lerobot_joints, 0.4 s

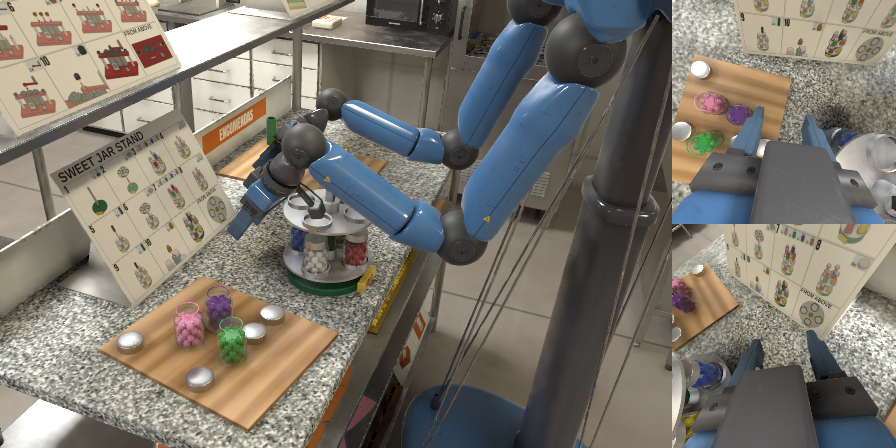R joints 0 12 101 28 -70 -34, 639 -118 1004, 63 44 -64, 57 -82 0, 62. L joints 2 16 109 12 -94 -18, 612 182 1037, 51 -20 -83, -36 -93 0, 55. Torso joints 745. Base. Camera 359 1175 1623, 7 -87 -50, -99 -11 4
{"right_j1.pos": 0.0, "right_j2.pos": 11.8, "right_j3.pos": 100.5, "right_j4.pos": 27.6, "right_j5.pos": -70.2, "right_j6.pos": -34.0, "right_grip.pos": 66, "left_j1.pos": 1.5, "left_j2.pos": 16.1, "left_j3.pos": 109.1, "left_j4.pos": 12.3, "left_j5.pos": -93.7, "left_j6.pos": -18.3, "left_grip.pos": 58, "t1.pos": 744.9, "forward.pos": 0.0, "left.pos": 0.0, "turn_left.pos": 0.0}

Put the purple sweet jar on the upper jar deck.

{"right_j1.pos": 0.0, "right_j2.pos": 11.8, "right_j3.pos": 100.6, "right_j4.pos": 27.6, "right_j5.pos": -70.2, "right_j6.pos": -34.0, "right_grip.pos": 66, "left_j1.pos": 8.4, "left_j2.pos": 18.9, "left_j3.pos": 97.5, "left_j4.pos": 12.7, "left_j5.pos": -87.0, "left_j6.pos": -22.4, "left_grip.pos": 58, "t1.pos": 744.9, "forward.pos": 0.0, "left.pos": 0.0, "turn_left.pos": 0.0}
